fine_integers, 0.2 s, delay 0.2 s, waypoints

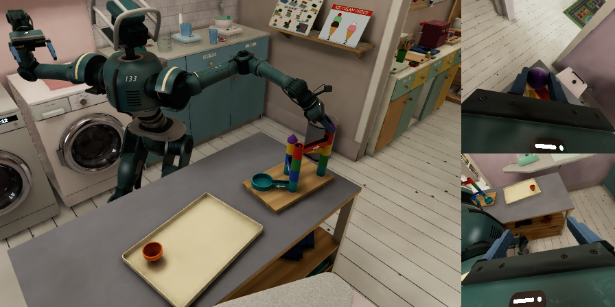R 266 -245 473, 41 73 -55, 89 -46 5, 110. L -68 837 255, -13 70 -70, 98 19 0, 39. Base. Camera 1092 899 889, -76 -32 -57, -39 92 1
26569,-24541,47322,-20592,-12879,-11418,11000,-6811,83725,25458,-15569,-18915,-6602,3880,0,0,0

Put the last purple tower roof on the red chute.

26571,-24569,47354,-20596,-12878,-11420,11000,-6713,83844,23608,-15628,-19124,-6354,2955,-3,-9,0
